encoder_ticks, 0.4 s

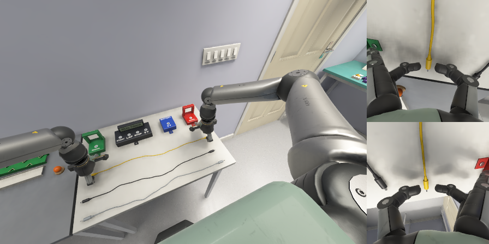R joints 90 50 -115 97 -67 -12 139, 532 -351 828, 9 -14 -99, 99 -5 10, 26, tips 0 -23 129, 23 102 130, 0 21 131, -23 96 135. L joints 92 36 -122 93 -64 -9 149, 550 279 812, 9 16 -98, -99 -3 -10, 26, tips 0 23 129, 23 -98 133, 0 -21 130, -23 -98 133. Torso joints 752. Base. Camera 129 -32 1479, 63 -27 -73, -39 -92 0
3075,2619,741,3147,1281,1912,3630,26,0,-23,129,23,102,130,0,21,131,-23,96,135,3099,2459,661,3106,1319,1941,3746,26,0,23,129,23,-98,133,0,-21,130,-23,-98,133,752,0,0,2048

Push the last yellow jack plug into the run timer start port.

3021,2587,739,3099,1322,1891,3635,25,0,-23,129,23,103,129,0,19,131,-23,103,129,3066,2446,658,3074,1347,1928,3727,25,0,23,129,23,-102,129,0,-20,130,-23,-102,129,752,0,0,2048
